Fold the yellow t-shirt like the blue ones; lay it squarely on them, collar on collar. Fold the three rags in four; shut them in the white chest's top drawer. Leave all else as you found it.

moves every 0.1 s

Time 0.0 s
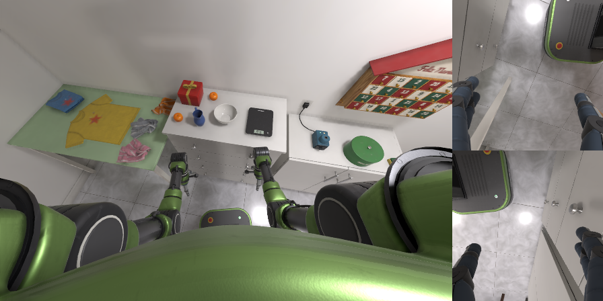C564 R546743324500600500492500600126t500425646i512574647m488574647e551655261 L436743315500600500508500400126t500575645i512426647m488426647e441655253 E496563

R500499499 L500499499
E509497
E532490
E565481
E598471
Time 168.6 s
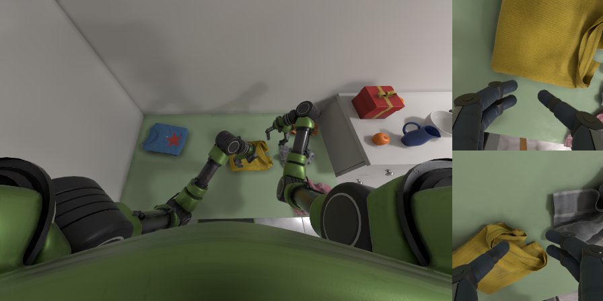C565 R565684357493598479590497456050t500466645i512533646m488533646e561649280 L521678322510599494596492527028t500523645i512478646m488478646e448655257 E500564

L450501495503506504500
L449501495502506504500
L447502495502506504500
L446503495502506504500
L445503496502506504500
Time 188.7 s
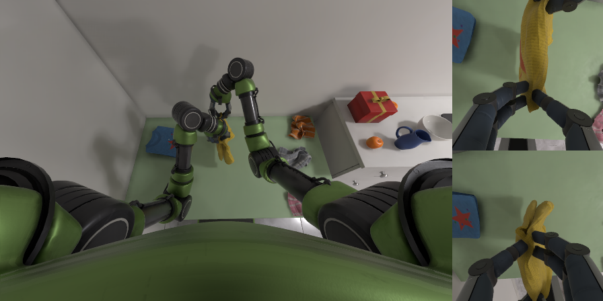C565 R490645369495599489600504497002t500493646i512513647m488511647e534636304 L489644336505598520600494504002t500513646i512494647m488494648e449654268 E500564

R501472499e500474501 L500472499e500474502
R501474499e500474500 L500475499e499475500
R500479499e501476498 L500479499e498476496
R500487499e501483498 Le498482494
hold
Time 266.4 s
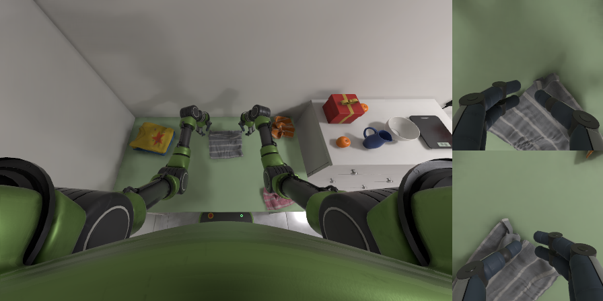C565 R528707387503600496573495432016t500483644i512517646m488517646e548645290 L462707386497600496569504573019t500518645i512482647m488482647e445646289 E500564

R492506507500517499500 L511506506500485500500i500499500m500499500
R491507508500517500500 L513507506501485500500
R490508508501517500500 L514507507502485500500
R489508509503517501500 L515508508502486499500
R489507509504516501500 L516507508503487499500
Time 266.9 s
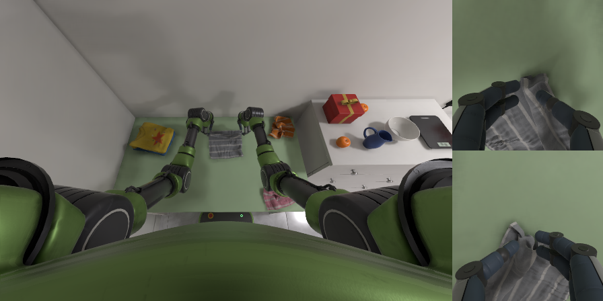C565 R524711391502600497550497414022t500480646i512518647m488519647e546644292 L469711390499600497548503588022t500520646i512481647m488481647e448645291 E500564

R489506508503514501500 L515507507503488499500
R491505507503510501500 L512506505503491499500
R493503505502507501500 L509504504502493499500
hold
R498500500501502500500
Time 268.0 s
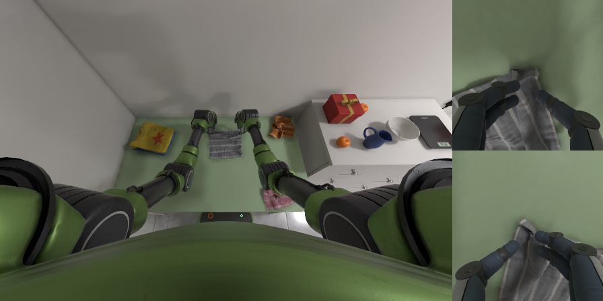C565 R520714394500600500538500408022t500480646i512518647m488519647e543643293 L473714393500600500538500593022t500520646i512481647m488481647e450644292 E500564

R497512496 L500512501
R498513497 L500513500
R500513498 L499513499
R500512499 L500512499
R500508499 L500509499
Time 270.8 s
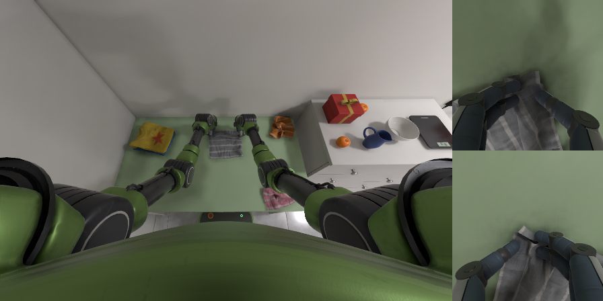C565 R519722394500600500538500408021t500481645i512518647m488518646e543642296 L473722394500600500538500593021t500519646i512482646m488482647e451642296 E500564

Rt500505500i500495500m500496500 Lt500495500i500504500m500506500
Rt500504500i500495500m500496500 Lt500495500i500505500m500506500
Rt500504500i500495500 L500501499t500495500i500504500m500505500
R501503498t500504501i500495500m500497501 Lt500495500i500504501m500505500
Rt500504501i500495500m500497501 Lt500495500i500504501m500505500
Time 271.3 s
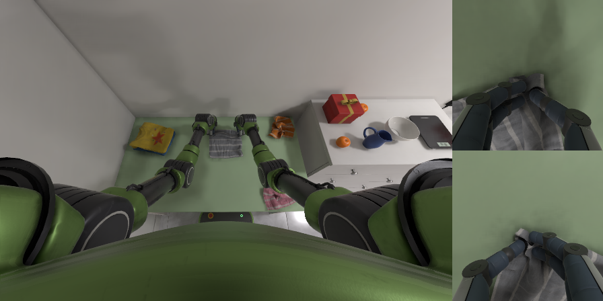C565 R520722394500600501538501408006t500488645i512510647m488512646e543642296 L473722394500600500538500593003t500511646i512490646m488490647e451643295 E500564

Rt500504501i500495500m500497501 Lt500495500i500504501m500505500
Rt500505500i500495500m500496500 L500502499t500495500i500504500m500505500
Rt500506500i500494500m500495500 Lt500494500i500505500m500505500
Rt500506500i500494500m500495500 Lt500494500m500505500
Rt500501500i500494499m500495500 Li500505500m500506499
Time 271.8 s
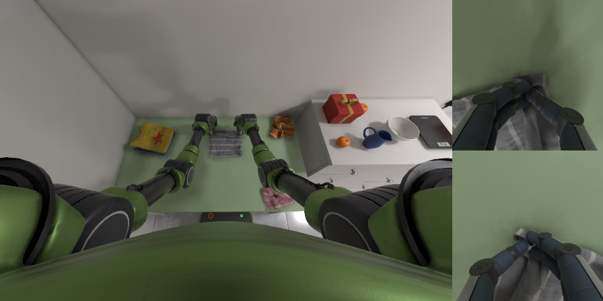C564 R520722394500600501538501408000t500492647i512506648m488508647e543642296 L473722394500600500538500593000t500506647i512494647m488495647e451643296 E500564

R500504497t500500499i500497498m500494499 Lt500493497i500504499m500505498
R500504497i500497498m500493499 L500502499t500485492i500511495m500511495
Rm500493499 Lt500479488i500516492m500515492
R500503498t500509496i500492496m500494497 Lt500478487i500517492m500516492
Rt500516492i500487494m500490494
Rt500522489i500483492m500486492
L500502499
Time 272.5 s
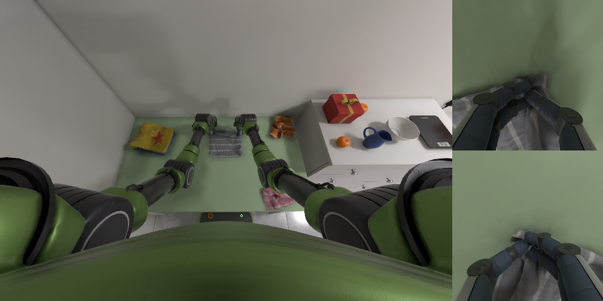C565 R520722394500600501538501408000t500492645i512504647m488504646e543642296 L473722394500600500538500593000t500504646i512495647m488499646e451643295 E500564

hold
hold
R500500497 L500500499
R500498497 L500498499
R500494497 L500494498
R500490498 L500490498
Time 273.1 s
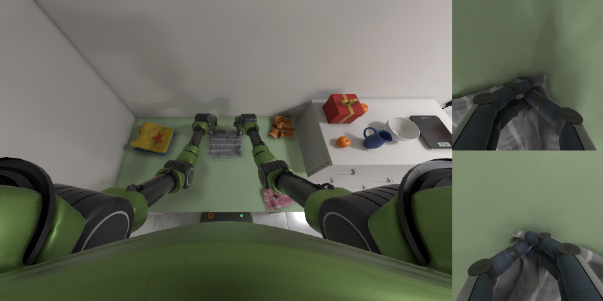C565 R520721393500600500538500408000t500493645i512504647m488504646e543643294 L473721393500600500538500593000t500503646i512495647m488499646e451643294 E500564

R500487498 L500487497
R501485497 L500485497
R501486497 L500486497
R500487498 L500487498
R500490499 L500490499
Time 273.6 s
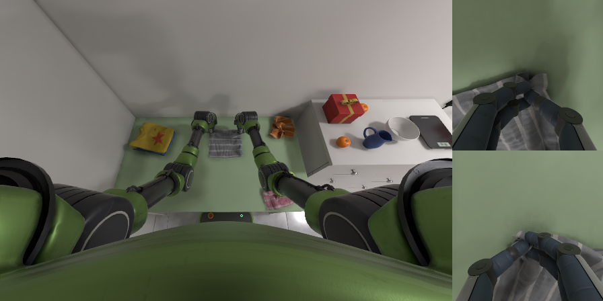C565 R520715393500600500538500408000t500493645i512505647m488504646e543644292 L473715393500600500538500593000t500503646i512495647m488499646e450644292 E500564

R500492499 L500492499
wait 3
L500499499
hold
R500498499 L500498499
R500494499 L500494499
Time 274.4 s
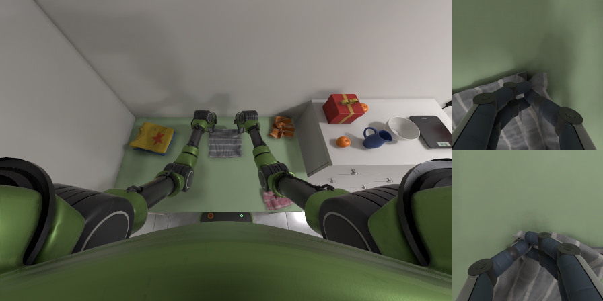C565 R520714392500600500538500408000t500493645i512505647m488504646e543644292 L473714392500600500538500593000t500503646i512495647m488499646e450644292 E500564

R500489498500499500500 L500489498
R500481497 L500481497500501500500
R501474496500498500500 L499474496500502500500
R501467496499497500500 L499467495500502500500
R501463495499497500500 L499463495500502500500
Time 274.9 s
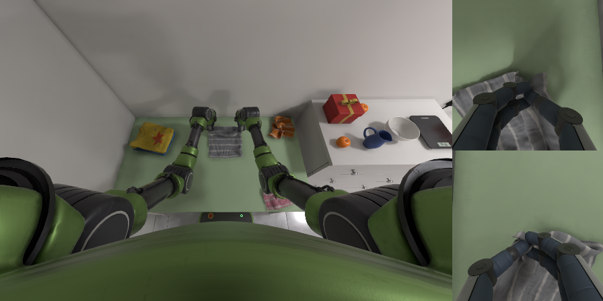C565 R520705392500600500540500408000t500493645i512505647m488504646e544645290 L473705391500600500539500592000t500503646i512495647m488499646e450645290 E500564

R501460496500497500500 L500460495500503500500
R501459495500497500500 L500460495
R501459496500497500500 L499460495499503500500
R501459496499497500500 L499460495499503500500
R500459496499497500500 L499459496
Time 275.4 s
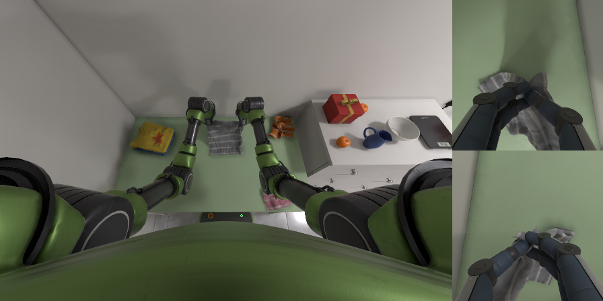C565 R520687390500600500544500410000t500493645i512505647m488504646e544645290 L473687390500600500543500590000t500503646i512495647m488499646e449646290 E500564

R500459495 L500459496500502500500
R500459495500498500500 L500459496500502500500
R500459495500498500500 L500459495500503500500
R500459496500497500500 L500459495500503500500
R500459496500497500500 L500460495
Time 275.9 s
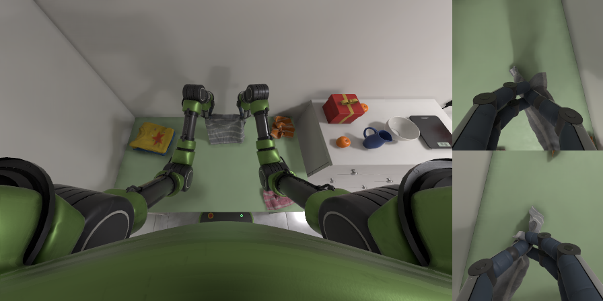C565 R520669388500600500548500412000t500493645i512505647m488504646e544644293 L473669388500600500546500589000t500503646i512495647m488499646e450644292 E500564

R501463496 L500463496500502501500
R501467496500498500500 L500467497500502501500
R500474497 L500474497
R500481497 L500480497499501500500
R500489498499499500500
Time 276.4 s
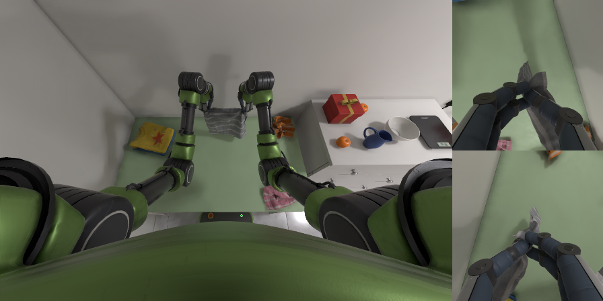C565 R521656387500600500550500413000t500493645i512505647m488504646e543641297 L473656387500600500549500587000t500503646i512495647m488499646e451642297 E500564

L500495498
R500498499
hold
hold
hold
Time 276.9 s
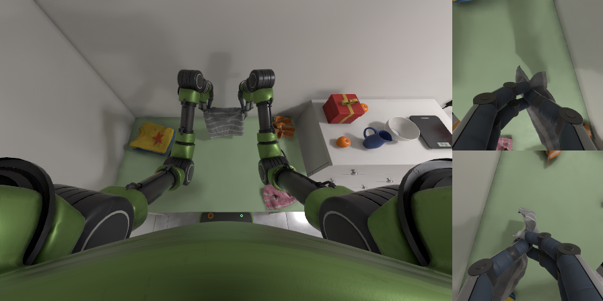C565 R521655387500600499551499414000t500493645i512505647m488504646e543641298 L473655387500600500549501587000t500503646i512495647m488499646e451641297 E500564

hold
hold
hold
hold
hold
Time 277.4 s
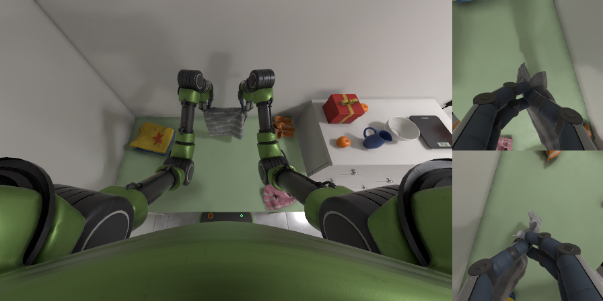C565 R521655387500600499551499414000t500493645i512505647m488504646e543641298 L473655387500600500549501587000t500503646i512495647m488499646e451641297 E500564

L500499499
hold
hold
hold
hold
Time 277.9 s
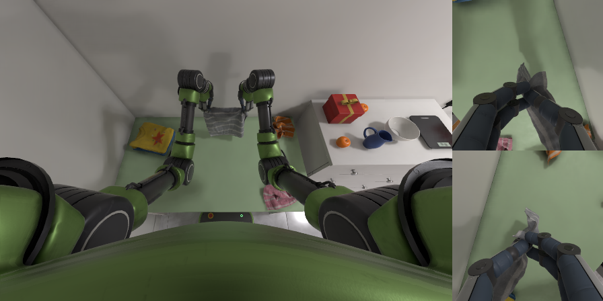C565 R521655387500600499551499414000t500493645i512505647m488504646e543641298 L473655387500600500549501587000t500503646i512495647m488499646e451641297 E500564

hold
hold
hold
hold
hold
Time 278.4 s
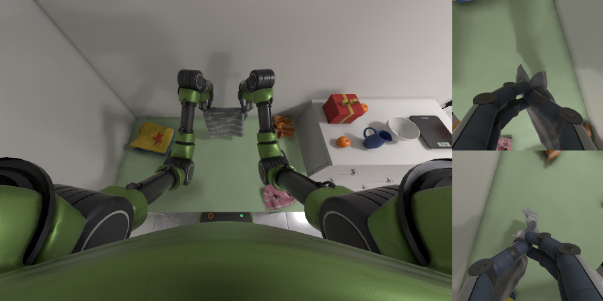C565 R521655387500600499551499414000t500493645i512505647m488504646e543641298 L473655387500600500549501587000t500503646i512495647m488499646e451641297 E500564

hold
hold
hold
hold
hold
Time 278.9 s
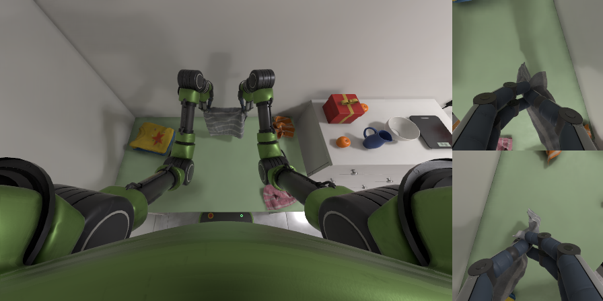C565 R521655387500600499551499414000t500493645i512505647m488504646e543641298 L473655387500600500549501587000t500503646i512495647m488499646e451641297 E500564

hold
hold
hold
hold
hold
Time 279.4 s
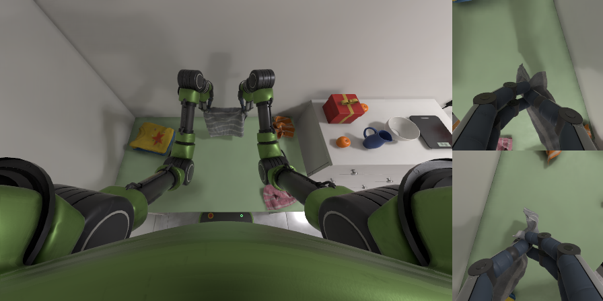C565 R521655387500600499551499414000t500493645i512505647m488504646e543641298 L473655387500600500549501587000t500503646i512495647m488499646e451641297 E500564

hold
hold
hold
hold
hold
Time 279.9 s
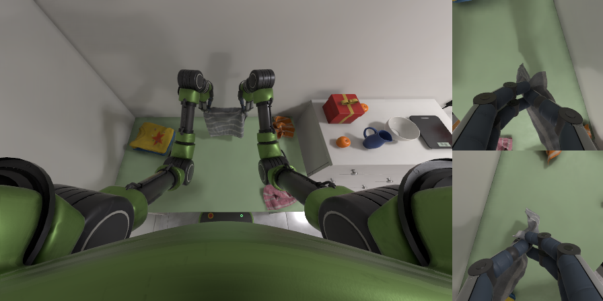C565 R521655387500600499551499414000t500493645i512505647m488504646e543641298 L473655387500600500549501587000t500503646i512495647m488499646e451641297 E500564

hold
hold
hold
hold
hold
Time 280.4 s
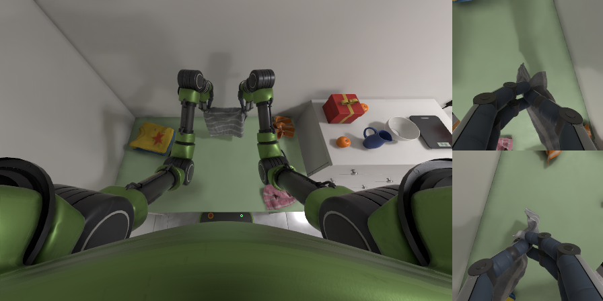C565 R521655387500600499551499414000t500493645i512505647m488504646e543641298 L473655387500600500549501587000t500503646i512495647m488499646e451641297 E500564

hold
hold
hold
hold
hold
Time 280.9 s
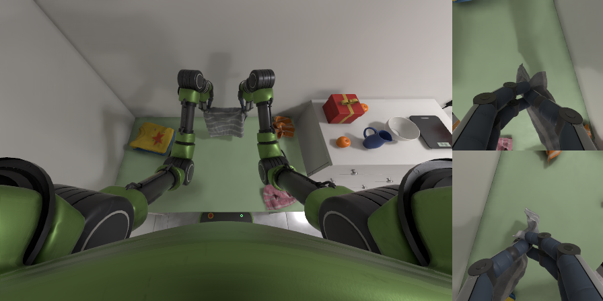C565 R521655387500600499551499414000t500493645i512505647m488504646e543641298 L473655387500600500549501587000t500503646i512495647m488499646e451641297 E500564

hold
hold
hold
hold
hold
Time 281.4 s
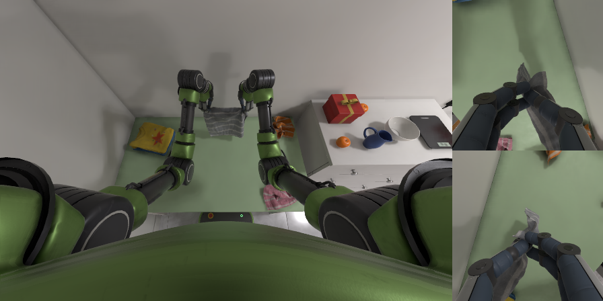C565 R521655387500600499551499414000t500493645i512505647m488504646e543641298 L473655387500600500549501587000t500503646i512495647m488499646e451641297 E500564

hold
hold
hold
hold
hold
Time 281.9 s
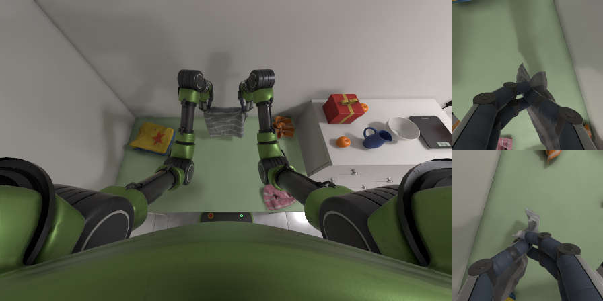C565 R521655387500600499551499414000t500493645i512505647m488504646e543641298 L473655387500600500549501587000t500503646i512495647m488499646e451641297 E500564

hold
hold
hold
hold
R500502499 L500501499
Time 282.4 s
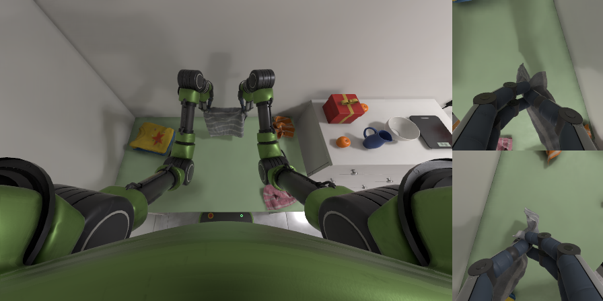C565 R521655387500600499551500414000t500493645i512505647m488504646e543641298 L473655387500600500549501587000t500503646i512495647m488499646e451641297 E500564

R500505499 L500503499
R500510498 L499505498
R500513497 L499507498501501500500
R499516496501499500500 L499509497
R499518496 L498511496
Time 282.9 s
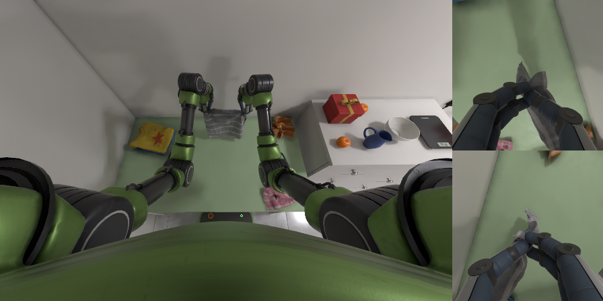C565 R520660387500600500551500414000t500493645i512505647m488504646e544642296 L472658386500600500550500587000t500503646i512495647m488499646e450642296 E500564

R499518495 L497511495
R499517494501499500500 L496511495
R497517492500498500500 L495511493
R494516491500497500500 L493512492
R491514489500497500500 L491511489
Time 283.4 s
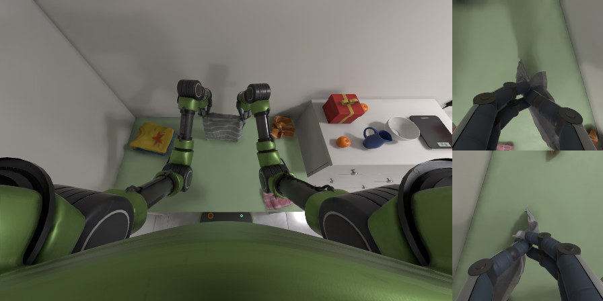C565 R519668384500600500554500416000t500493645i512505647m488504646e544645291 L470663384500600500550500587000t500503646i512495647m488499646e449644292 E500564

R489513488500497500500 L489511487
R488510486501497500500 L488510486
R488508485500497500500 L488508486
R489507484500496500500 L488506485
R489505485 L488505484
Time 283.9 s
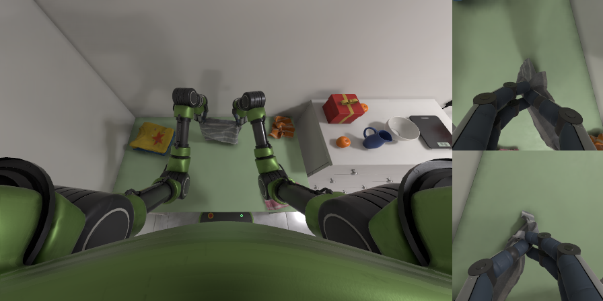C565 R514673378500600500558500418000t500493645i512505647m488504646e543647286 L465667378500600500550500587000t500503646i512495647m488499646e447648285 E500564

R489505483500497500500 L489505483
R490505483500497500500 L490505482
R491505482500497500500 L491505481
R493506482 L492506481
R493506482500498500500 L493506482
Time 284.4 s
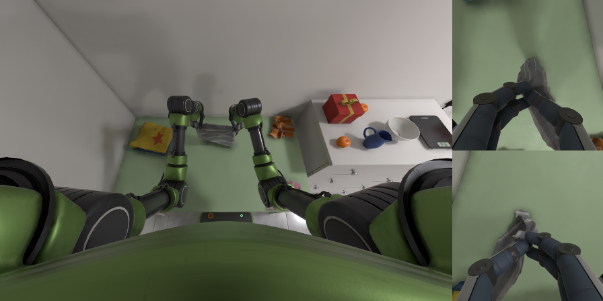C565 R510675371500600500561500421000t500493645i512505647m488504646e543650280 L461670371500600500550500587000t500503646i512495647m488499646e445651278 E500564

R494507482500498500500 L494507482
R496507483 L496506483
R497506484500498501500 L497506484
R498504487 L498505487
R499503490 L499504491
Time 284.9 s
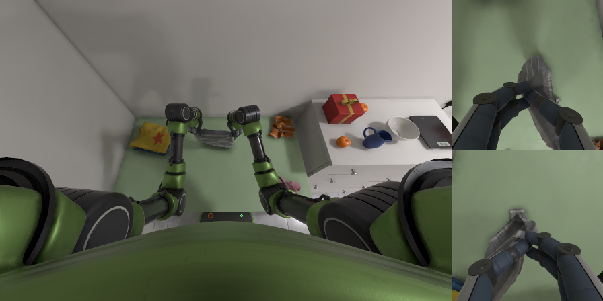C565 R508678365500600500563501422000t500493645i512505647m488504646e544652273 L459673365500600501550500587000t500503646i512495647m488499646e444653270 E500564

R499502494 L500502495
L500500497
hold
hold
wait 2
R501495499 L501495499
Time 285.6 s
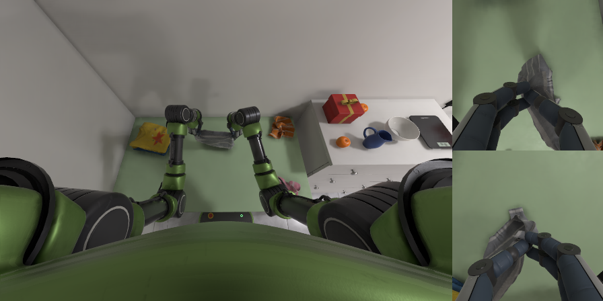C565 R508679363499600500563501422000t500493645i512505647m488504646e545652272 L459673363500600500550500587000t500503646i512495647m488499646e444653269 E500564

R502490499500501499500 L501491499
R504483498500502499500 L503485498500501500500
R506479498 L504480498
R508475498500503500500 L507477497500502499500
R511475498500504500500 L509476497
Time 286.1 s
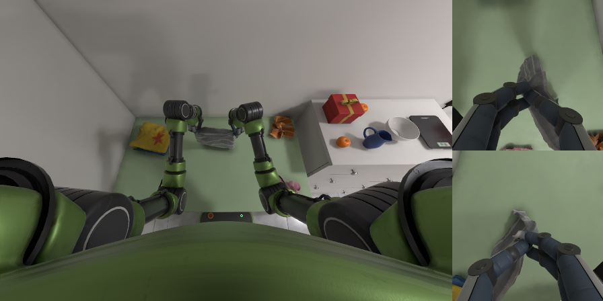C565 R510670363500600500561500421000t500493645i512505647m488504646e544651274 L461666363500600500551499586000t500503646i512495647m488499646e444652272 E500564

R513478497500504500500 L512479497500502500500
R514483497499505500500 L513483498500502500500
R517487498500506500500 L515488498499503500500
R519490499500507499500 L518491498499503500500
R522492498500508499500 L521493498500503500500
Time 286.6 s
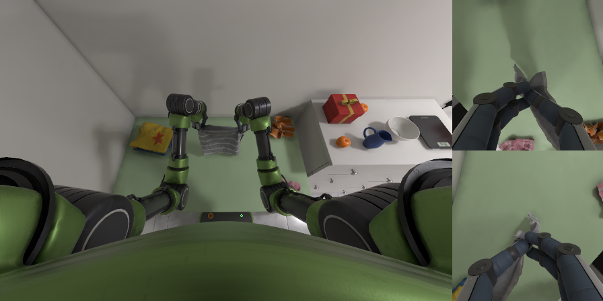C565 R517664363500600500553500415000t500493645i512505647m488504646e545651275 L467660362500600500554500584000t500503646i512495647m488499646e446651276 E500564

R525493498500508499500 L523494498500503500500
R528494498500508500500 L526494498500503500500
R529495498500508500500 L528495498500503500500
R529496499500508500500 L528496499500503500500
R527497499500507500500 L526497499500503500500
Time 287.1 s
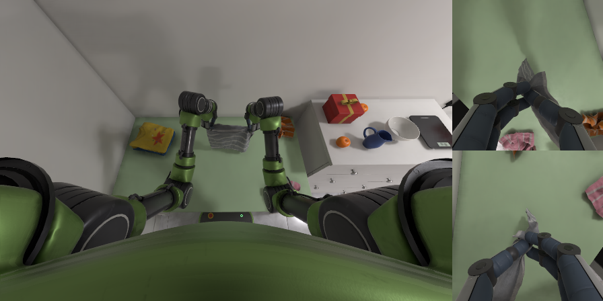C565 R529662362500600500542500409000t500493645i512505647m488504646e548652274 L479658362500600500558500581000t500503646i512495647m488499646e450650278 E500564

R522498499500505499500 L521498499
R516498499500504499500 L516499499
R509499499
R504499499 L503499499
hold
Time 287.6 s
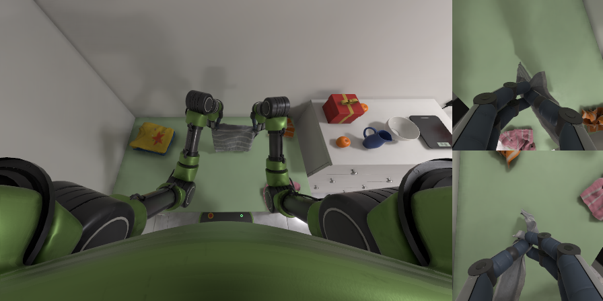C565 R535662362501600500538499408000t500493645i512505647m488504646e549652274 L484658362500600500559500581000t500503646i512495647m488499646e452650280 E500564

hold
hold
L500499499500501500500
hold
hold
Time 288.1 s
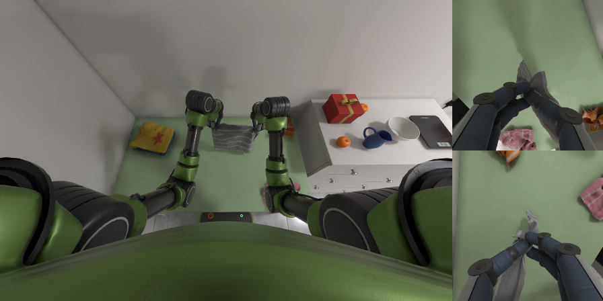C565 R535661362501600500538499408000t500493645i512505647m488504646e549652274 L484657362500600500560500580000t500503646i512495647m488499646e452649280 E500564

hold
hold
hold
hold
hold
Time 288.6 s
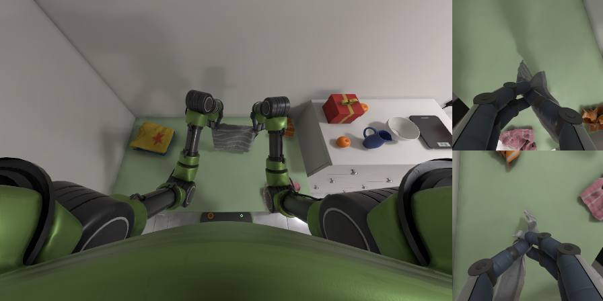C565 R535661362501600500538499408000t500493645i512505647m488504646e549652274 L484657362500600500560500580000t500503646i512495647m488499646e452649280 E500564

hold
hold
hold
hold
hold
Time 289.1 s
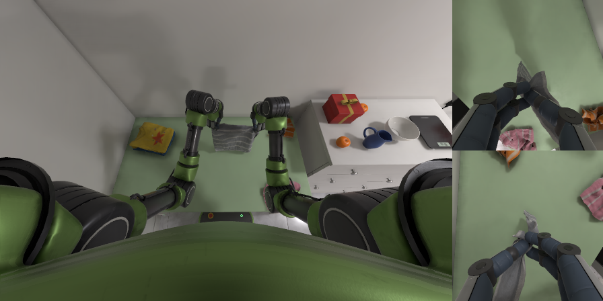C565 R535661362501600500538499408000t500493645i512505647m488504646e549652274 L484657362500600500560500580000t500503646i512495647m488499646e452649280 E500564

hold
hold
hold
hold
hold
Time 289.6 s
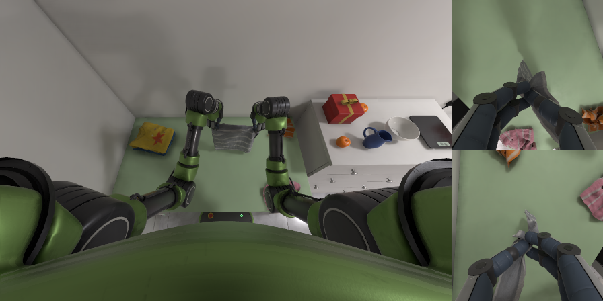C565 R535661362501600500538499408000t500493645i512505647m488504646e549652274 L484657362500600500560500580000t500503646i512495647m488499646e452649280 E500564

hold
R499499523500500501500 L499500523501500500500
R499500548 L499500548
R499501571 L499501570
R500507570 L499506569
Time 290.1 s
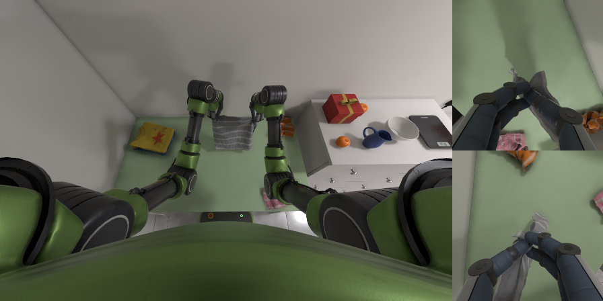C565 R535662380500600499538499408000t500493645i512505647m488504646e549648286 L484658380500600500560500580000t500503646i512495647m488499646e453645290 E500564

R500523521 L500525519501501500500
R500542459 L500546457501502500500
R499561406 L500566403
R499568387 L499573383501502500500
R500567395 L499572390501502500500
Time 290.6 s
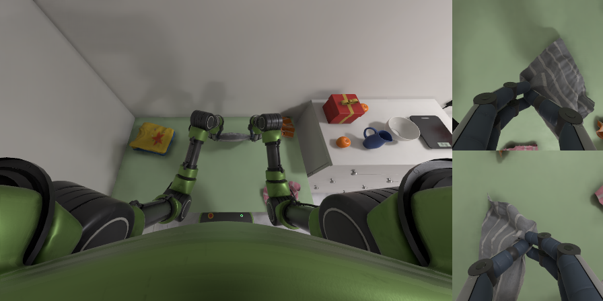C564 R534684356500600500538500408000t500493645i512505647m488504646e551654264 L484682354500600501562499579000t500503645i512495647m488499646e448653268 E500564

R500561414 L499566410500503500500
R500551437 L499555433
R501541453 L499545449499502500500
R501528466 L500533462499502500500
R500519475 L499523471499503500500
